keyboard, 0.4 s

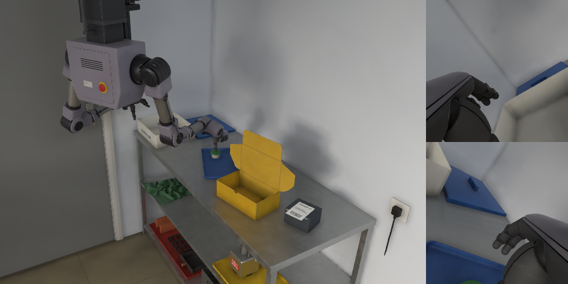R 50 962 2004, 6 97 23, 24 -24 94, 72, tips 17 2 124, 24 89 126, 5 89 125, -11 40 66, -27 38 59. L -426 842 2201, 34 87 37, -59 50 -63, 96, tips 15 12 123, 26 -105 124, 5 -106 125, -16 -106 122, -40 -102 103. Base. Camera 1876, 1 43 90, 100 -2 0

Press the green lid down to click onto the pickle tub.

R> d1 r14 thumb -2 -1 1 index 0 4 0 middle 0 3 0
